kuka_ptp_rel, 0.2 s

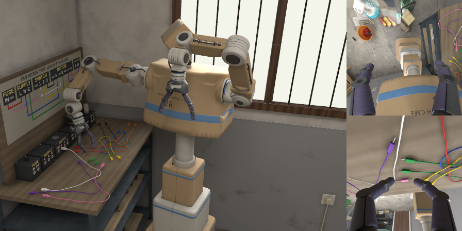R joints 51 98 -90 102 -49 19 -83, 175 -501 91, 2 37 -93, -100 6 0, 40, tips 0 -29 146, 0 28 146. L joints 141 5 -91 99 -84 51 -84, 276 69 452, 0 0 -100, 0 -100 0, 126, tips 0 75 146, 0 -74 147. Torso joints 635. Base. Camera 1459 610 981, -84 -39 -38, -44 90 3

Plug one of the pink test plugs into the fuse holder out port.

R: PTP_REL {A1 0.25, A2 -6.51, A3 5.48, A4 -1.51, A5 -11.99, A6 -2.24, A7 -16.09}
R: GRIP(40.1)
L: PTP_REL {A1 0.01, A2 0.02, A3 0.04, A4 0.06, A5 0.00, A6 0.00, A7 0.05}
